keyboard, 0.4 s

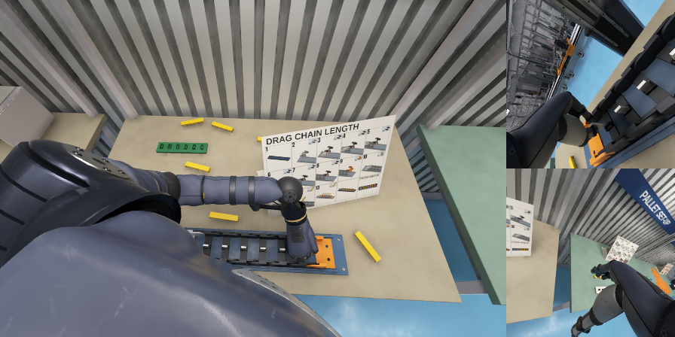R 582 330 19, 0 100 0, 55 0 84, 96, tips 15 -12 123, 21 106 124, 4 106 125, -13 107 122, -28 104 102. L 148 686 124, 40 91 -2, 5 1 100, 0, tips 15 -39 124, 16 -53 125, 6 -45 63, -11 -43 56, -22 -42 51. Base. Camera 752, 0 86 51, 100 0 0

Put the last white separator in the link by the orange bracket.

L> a1 f14 w2 k5 q1 j2
